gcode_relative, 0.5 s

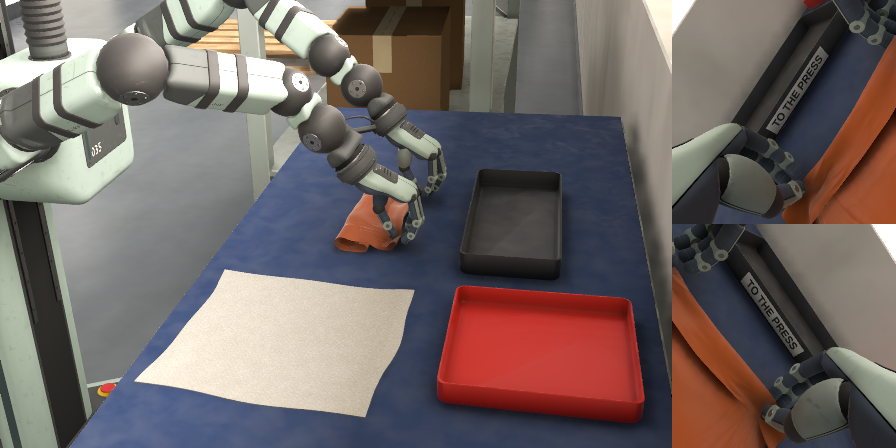R 652 -92 22, 7 0 -100, 99 12 7, 5, tips 13 30 103, 18 47 105, 4 47 105, -11 48 102. L 661 72 21, 7 -1 -100, -98 17 -7, 5, tips 12 -31 103, 18 -47 105, 2 -49 106, -11 -48 103. Base. Camera 858 -1255 606, -23 87 -43, 97 23 -4

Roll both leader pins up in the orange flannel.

T1 G91 G1 X15.8 Y-0.5 Z2.8 A-0.1 B-5.3 C0.0 S26.5
T1 M100 (thumb) -0.1 -2.9 0.2
T1 M100 (index) -0.3 3.4 -0.6
T1 M100 (middle) -0.1 2.4 -0.8
T1 M100 (ring) 0.8 4.1 -0.1
T2 G91 G1 X13.6 Y-0.8 Z1.5 A0.1 B-5.4 C0.1 S26.6
T2 M100 (thumb) 0.0 2.5 0.1
T2 M100 (index) -0.4 -3.3 0.0
T2 M100 (middle) 0.5 -3.0 -1.2
T2 M100 (ring) 0.9 -4.2 -1.0
